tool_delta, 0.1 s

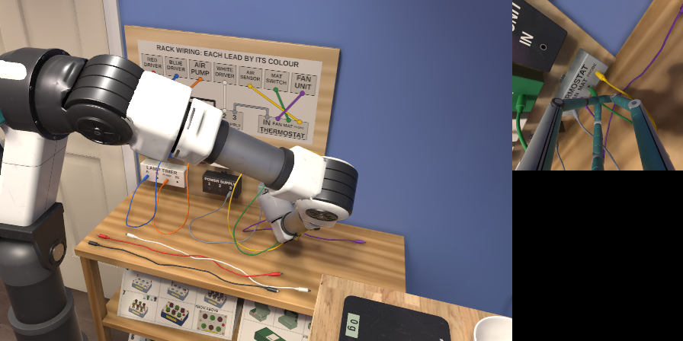R 127 795 1122, 16 61 77, -13 79 -60, 0, tips 0 -1 198, 4 4 200, -5 3 200. Base. Camera 1629, 2 50 87, 100 -4 0

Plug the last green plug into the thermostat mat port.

R500497503499499500557t500527487i462477476m537478477 B500500500
